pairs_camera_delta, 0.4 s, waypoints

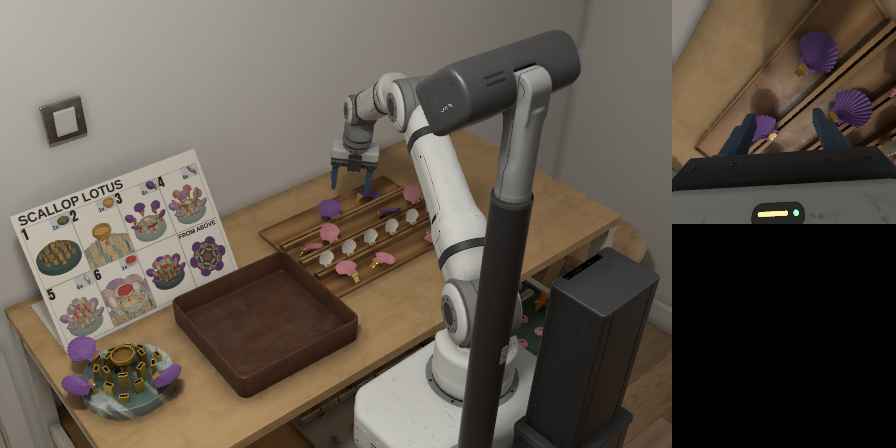R 35 -96 2024, -11 74 66, 99 11 4, 70. Base. Camera 1205, 0 -81 -59

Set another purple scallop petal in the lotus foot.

position x=+57 y=-27 z=+72 rotation rx=+1.0 ry=+4.2 rz=+3.4 | base forward=+0 left=+0 turn_left=+0.0
